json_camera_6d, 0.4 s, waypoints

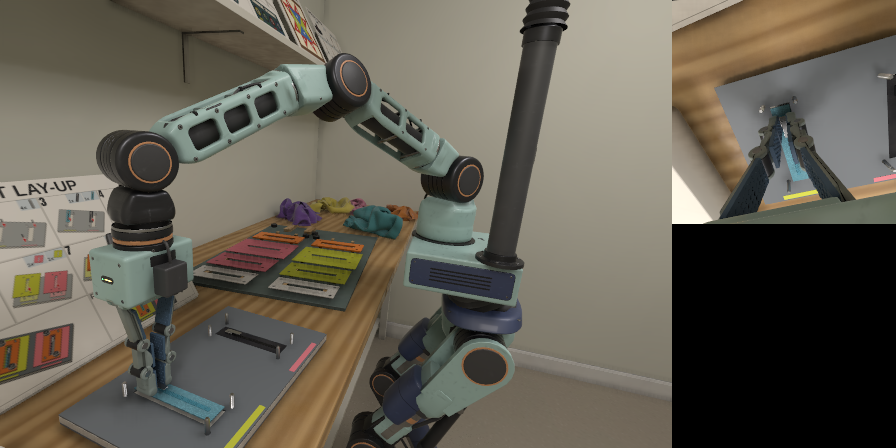R -242 199 446, -6 97 23, 38 -19 91, 9. Base. Camera 359, 6 -97 -24
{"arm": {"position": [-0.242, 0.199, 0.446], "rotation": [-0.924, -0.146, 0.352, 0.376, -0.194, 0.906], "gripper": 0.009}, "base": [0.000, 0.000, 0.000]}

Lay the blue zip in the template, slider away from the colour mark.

{"arm": {"position": [-0.243, 0.204, 0.447], "rotation": [-0.927, -0.145, 0.346, 0.370, -0.196, 0.908], "gripper": 0.007}, "base": [0.000, 0.000, 0.000]}
